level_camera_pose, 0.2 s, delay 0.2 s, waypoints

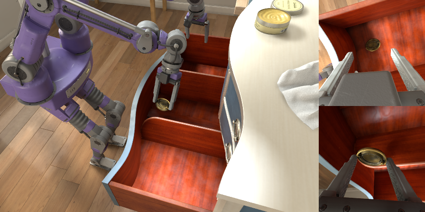R -17 676 600, -22 93 -30, 83 1 -56, 62. L 148 637 970, 10 97 20, 89 0 -46, 80. Camera 881, -3 76 65, 100 5 0
R496669400478593470583501444062 L537659493510597520589500454080

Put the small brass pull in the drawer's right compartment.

R494668365478593469583501444058 L537659493510598519589499454080
